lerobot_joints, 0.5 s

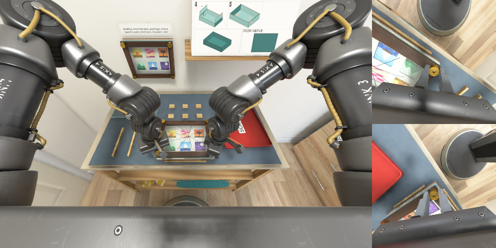R joints 109 8 -125 132 -54 -5 138, 362 -118 74, 0 -1 -100, -93 38 0, 22. L joints 110 9 -127 132 -52 -5 -132, 361 126 74, -1 0 -100, -39 92 1, 22. Torso joints 708. Base. Head 0 53. Camera 125 0 596, 61 0 -79, 0 -100 0
{"right_j1.pos": 109.2, "right_j2.pos": 8.1, "right_j3.pos": -125.3, "right_j4.pos": 131.5, "right_j5.pos": -53.6, "right_j6.pos": -4.9, "right_j7.pos": 137.8, "right_grip.pos": 20, "left_j1.pos": 110.0, "left_j2.pos": 8.9, "left_j3.pos": -126.8, "left_j4.pos": 132.3, "left_j5.pos": -52.0, "left_j6.pos": -5.3, "left_j7.pos": -132.2, "left_grip.pos": 20, "t1.pos": 707.9, "forward.pos": 0.0, "left.pos": 0.0, "turn_left.pos": 0.0, "pan.pos": 0.1, "tilt.pos": 52.6}

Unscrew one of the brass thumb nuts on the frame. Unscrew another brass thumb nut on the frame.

{"right_j1.pos": 109.5, "right_j2.pos": 7.9, "right_j3.pos": -125.9, "right_j4.pos": 131.6, "right_j5.pos": -53.0, "right_j6.pos": -5.4, "right_j7.pos": 98.8, "right_grip.pos": 0, "left_j1.pos": 109.5, "left_j2.pos": 9.4, "left_j3.pos": -126.4, "left_j4.pos": 132.3, "left_j5.pos": -52.5, "left_j6.pos": -5.5, "left_j7.pos": -94.4, "left_grip.pos": 0, "t1.pos": 708.5, "forward.pos": 0.0, "left.pos": 0.0, "turn_left.pos": 0.0, "pan.pos": 0.1, "tilt.pos": 52.6}
